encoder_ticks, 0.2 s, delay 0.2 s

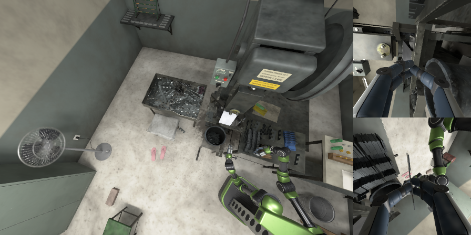R joints -49 67 60 17 -102 -124, 434 382 838, -61 38 -69, -79 -30 53, 0, tips 0 -7 144, 12 5 145, -12 5 146. L joints 73 0 137 35 -101 -33, 368 594 733, 92 38 -7, -7 -2 -100, 0, tips 0 4 144, 12 -4 146, -12 -4 146. Torso joints 230. Base. Camera -38 898 2167, 21 27 -94, 61 -79 -9
1493,2805,2732,2245,892,641,0,0,-7,144,12,5,145,-12,5,146,2884,2050,3602,2442,896,1670,0,0,4,144,12,-4,146,-12,-4,146,230,0,0,2048

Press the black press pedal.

1469,2813,2620,2392,996,815,0,0,17,130,12,-16,134,-12,-15,134,2971,1827,3596,2417,1014,1505,0,0,3,144,12,-4,145,-12,-2,146,230,0,0,2048
